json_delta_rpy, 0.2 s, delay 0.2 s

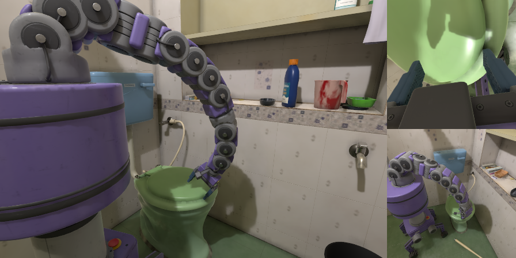R 428 -254 447, 18 52 -84, -28 -79 -55, 94. Base. Camera -323 -450 930, 93 27 -26, 28 -96 0

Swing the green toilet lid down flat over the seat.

{"arm": {"position": {"x": -4.0, "y": -12.4, "z": 15.5}}}
